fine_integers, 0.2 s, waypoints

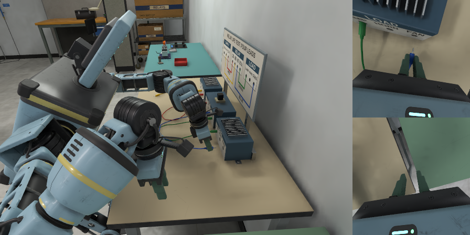R 411 -391 1053, 17 -2 -99, -11 -99 0, 28. L 589 -71 907, 33 0 -94, 1 -100 0, 11. Base. Camera 442 -736 1467, 2 85 -53, 100 -4 -3
41064,-39076,105319,31182,-1763,2663,2802,58896,-7095,90748,30953,183,5294,1103,0,0,0

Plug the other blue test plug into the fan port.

41041,-39074,105331,31185,-1762,2668,2802,59866,-7145,90309,30945,261,5403,5,-2,12,0
